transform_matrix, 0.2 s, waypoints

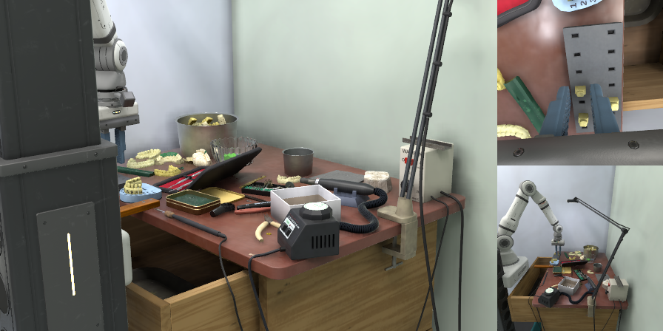R 329 -321 56, 0 0 -100, -7 100 0, 21. Base. Camera -1097 339 469, 78 -56 -27, -58 -81 -2
matrix: -0.998 -0.070 0.004 0.329 -0.070 0.998 0.003 -0.321 -0.004 0.002 -1.000 0.056; gripper: 0.021
base: 0.000 0.000 0.000

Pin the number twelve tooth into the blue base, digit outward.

matrix: -0.997 -0.071 0.005 0.329 -0.071 0.997 0.003 -0.321 -0.005 0.002 -1.000 0.052
